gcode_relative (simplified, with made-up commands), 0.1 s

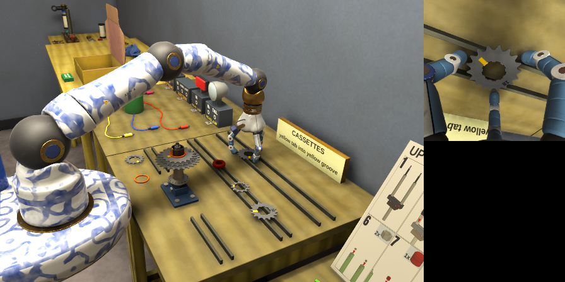R 671 145 21, 0 0 -100, 15 99 0, 85, tips 0 -51 146, 43 25 146, -44 26 147. Base. Camera 75 -716 603, 41 78 -46, 89 -46 2

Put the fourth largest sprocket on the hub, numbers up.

G91 G1 X0.0 Y0.0 Z0.0 A0.0 B0.0 C0.0 S84.7
M100 (thumb) 0.0 1.1 0.0
M100 (middle) 1.2 -0.5 0.0
